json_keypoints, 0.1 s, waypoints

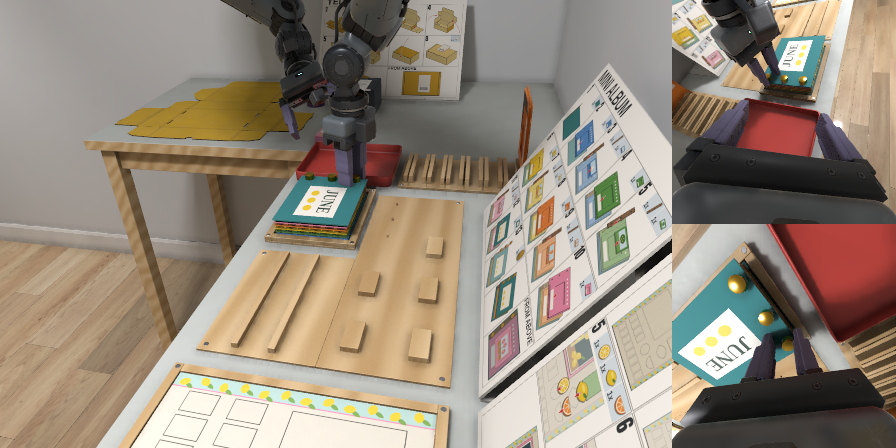R 325 -100 49, 0 0 -100, 90 43 0, 28. L 325 57 107, -13 -82 -55, -82 41 -40, 94. Base. Camera -50 -876 463, 34 79 -52, 90 -43 -5
{"right": {"points": [324.2, -99.8, 168.5, 303.0, -110.4, 48.5, 346.2, -89.7, 48.6]}, "left": {"points": [340.9, 156.1, 173.3, 278.0, 80.7, 83.8, 371.4, 34.3, 129.8]}, "base": [0.0, 0.0, 0.000]}

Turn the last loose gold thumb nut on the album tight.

{"right": {"points": [324.8, -99.9, 168.9, 306.7, -115.1, 48.9, 343.7, -85.0, 49.0]}, "left": {"points": [340.3, 154.7, 173.8, 278.2, 80.3, 83.0, 370.9, 33.2, 129.7]}, "base": [-0.1, -0.4, 0.000]}
